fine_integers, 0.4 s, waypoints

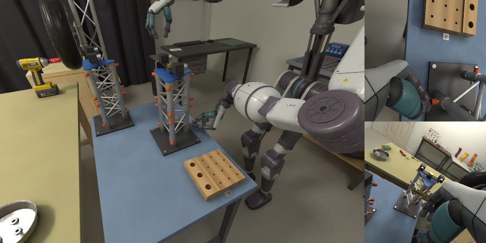R 561 -380 1134, 0 0 -100, 100 0 0, 28, tips 21 34 153, 34 83 154, 9 82 155. L 480 -106 748, 76 -54 -35, 5 -50 87, 0, tips 21 -52 152, 25 -68 155, 8 -55 85. Base. Camera 797 528 1283, -29 -75 -60, -93 36 -1
56093,-38017,113385,-22177,-22232,22,2804,2123,3414,15322,3373,8268,15405,888,8247,15459,47966,-10554,74847,19579,5665,8750,0,2108,-5159,15232,2498,-6830,15472,845,-5463,8488,0,0,0

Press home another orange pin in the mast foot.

56063,-38012,113410,-22175,-22232,20,2767,2139,3449,15366,3378,8273,15406,888,8277,15453,48544,-10517,74937,19575,5666,8746,55,2111,-5328,15171,2550,-6542,15402,847,-5470,8435,-4,-2,0
